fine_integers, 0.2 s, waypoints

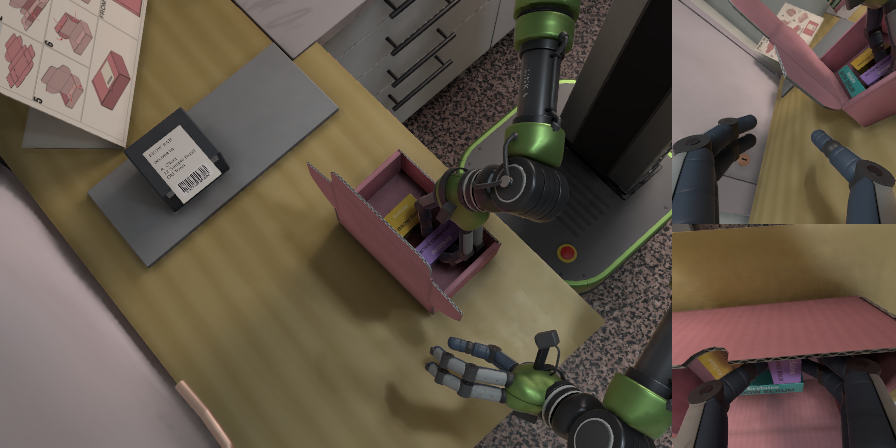R 516 22 911, 35 2 -94, -5 100 0, 31, tips 0 -24 145, 12 25 146, -12 24 147. L 640 168 1022, 39 -90 -21, -55 -5 -83, 59, tips 0 39 146, 12 -37 147, -12 -38 147. Base. Camera 773 222 1996, -13 -29 -95, -76 65 -9
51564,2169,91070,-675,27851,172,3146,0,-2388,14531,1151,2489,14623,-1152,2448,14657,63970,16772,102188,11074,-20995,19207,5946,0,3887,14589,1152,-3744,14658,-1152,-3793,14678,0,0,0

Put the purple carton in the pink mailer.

51602,2228,94698,-677,27856,166,3503,0,-2589,14524,1152,2737,14618,-1151,2651,14652,63944,16777,102203,11074,-20990,19208,5897,0,3883,14594,1151,-3787,14646,-1152,-3826,14665,21,-5,-2
